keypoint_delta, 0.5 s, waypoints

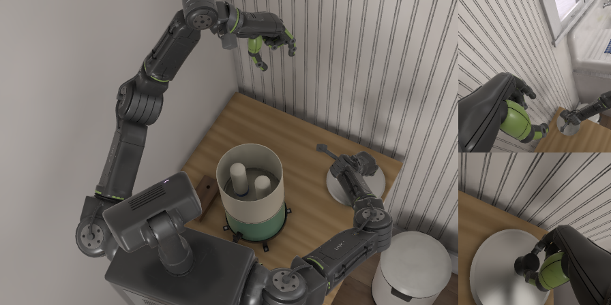R 235 1708 897, -2 100 1, 72 1 69, 16, tips 15 26 124, 16 69 125, 7 45 62, -10 43 56, -22 42 50. L 0 1022 830, 23 96 -14, -91 17 -38, 33, tips 15 -14 124, 15 -80 126, 6 -43 74, -10 -40 66, -21 -39 60. Base. Camera 1771, -9 86 50, 99 10 0

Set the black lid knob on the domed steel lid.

R500503500510499512489499491t501515496i502485496m500500500r500499500l501499501 L500500500504499501496501498t500500500i500500500m500500499r500500499l500500500 B500500500
